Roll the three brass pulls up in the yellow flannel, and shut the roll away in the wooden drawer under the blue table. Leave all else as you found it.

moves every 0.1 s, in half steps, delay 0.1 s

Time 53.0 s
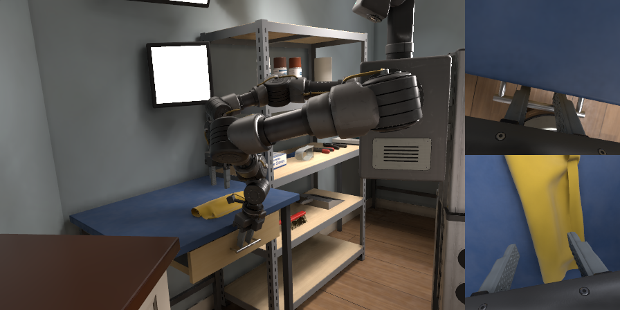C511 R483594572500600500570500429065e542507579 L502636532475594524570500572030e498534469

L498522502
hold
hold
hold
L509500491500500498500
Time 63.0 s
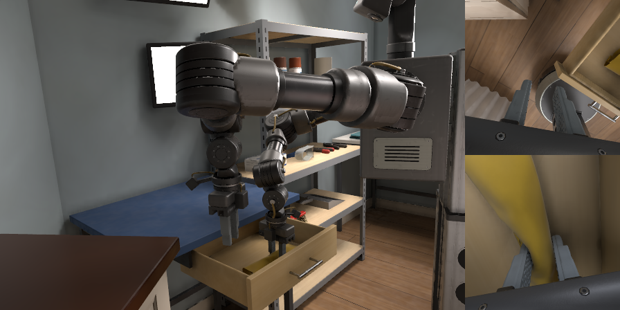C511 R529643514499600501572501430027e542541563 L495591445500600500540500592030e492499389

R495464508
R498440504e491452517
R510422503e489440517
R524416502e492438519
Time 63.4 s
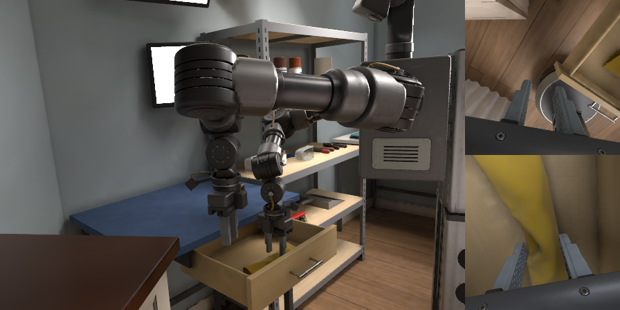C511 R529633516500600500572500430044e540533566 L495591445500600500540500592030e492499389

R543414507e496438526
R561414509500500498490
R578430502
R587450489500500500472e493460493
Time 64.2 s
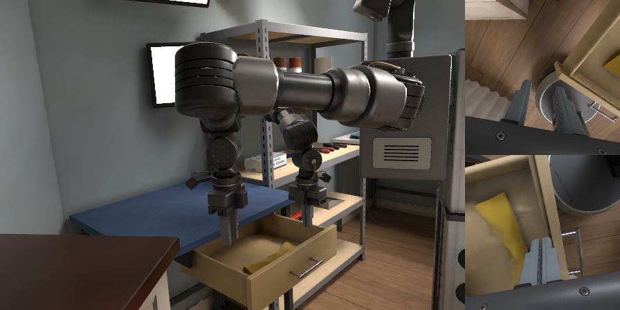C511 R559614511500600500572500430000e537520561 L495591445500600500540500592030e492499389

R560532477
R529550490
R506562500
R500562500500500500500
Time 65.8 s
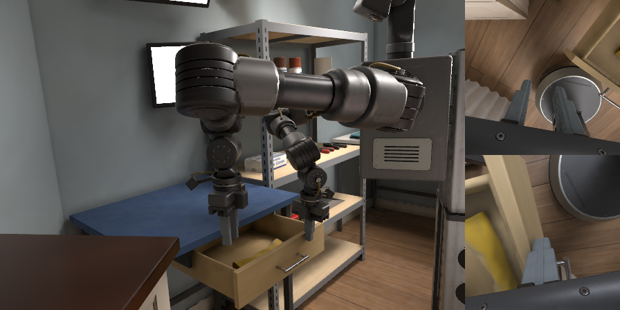C511 R552628521493600507571510431000e540530566 L495591445500600500540500592030e492499389

R426500572513500515500
R426500572513500515500
R428500572513500513500
R426500572513500513500
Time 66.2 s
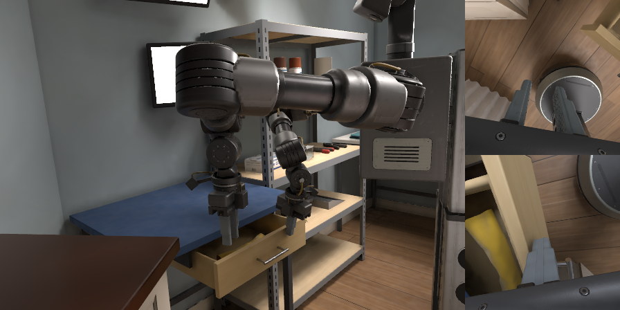C511 R540628533485598514570521432000e541527572 L495591445500600500540500592030e492499389

R428500570513500513500e506480524
R433500566513500513500
R440498557511500511500
R455498542
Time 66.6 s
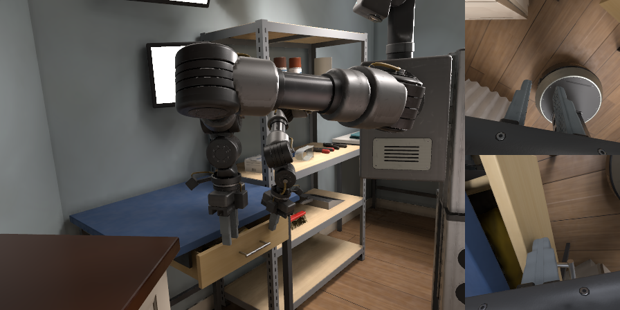C511 R527629547478595522568532434000e542524578 L495591445500600500540500592030e492499389

R470498529502500504500
R480498520
R483498515
R489498511
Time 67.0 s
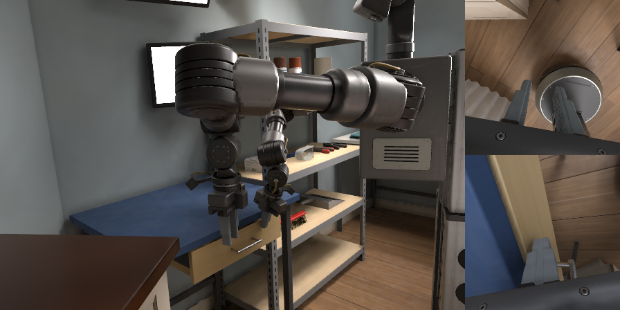C511 R521628553476594524567534434000e544523582 L495591445500600500540500592030e492499389

hold
hold
hold
R513484487
R532468471500500500512
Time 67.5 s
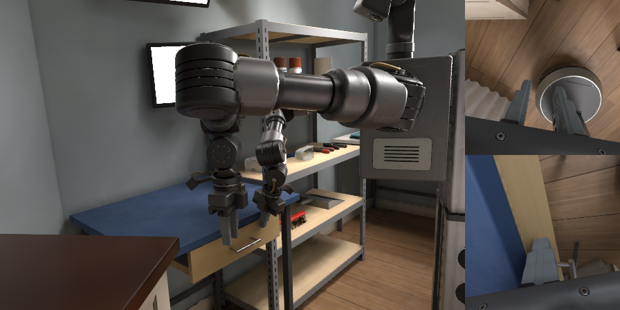C511 R520628553476594523567534434000e544523582 L495591445500600500540500592030e492499389

R547452460498500498500
R552442468496500494540e491452489
R557424481491500491534
R560410495489500487540
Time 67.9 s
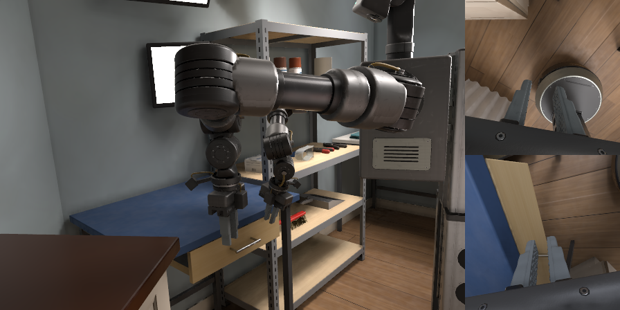C511 R529618546477595521568531434028e543514580 L495591445500600500540500592030e492499389

R562402501487500485534
R560408501487500485500
R542438499489500489500
R518474499
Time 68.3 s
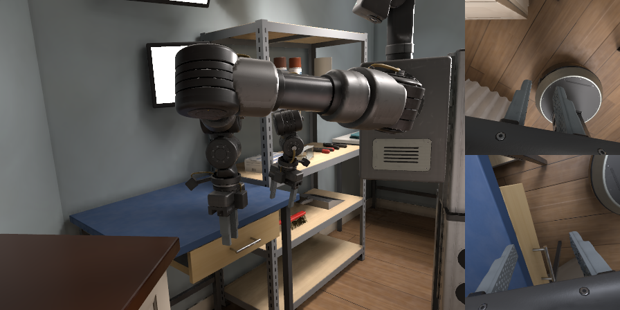C511 R540600546485598513570520431070e548500589 L495591445500600500540500592030e492499389

hold
R500500500
hold
hold
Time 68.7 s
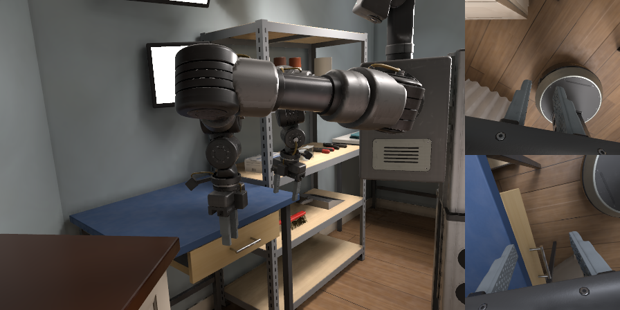C511 R541599546487598512570518431070e548499589 L495591445500600500540500592030e492499389

hold
hold
hold
hold
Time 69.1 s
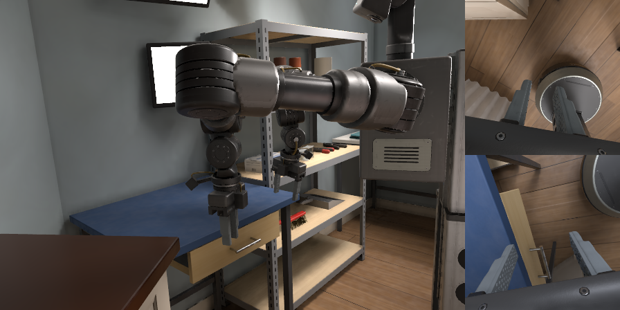C511 R541599546487598512570517431070e548499589 L495591445500600500540500592030e492499389

R500500500
hold
hold
hold
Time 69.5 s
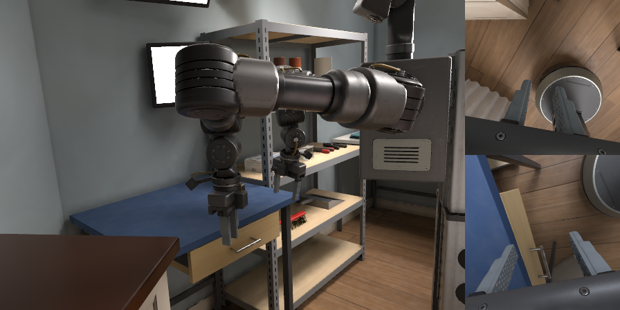C511 R541599546487598512570517431070e548499589 L495591445500600500540500592030e492499389

hold
hold
hold
hold
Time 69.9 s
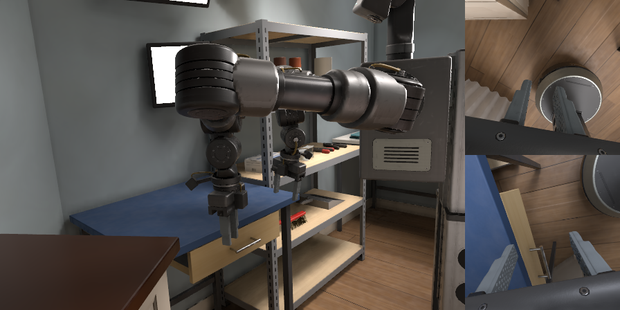C511 R541599546487598512570517431070e548499589 L495591445500600500540500592030e492499389

done
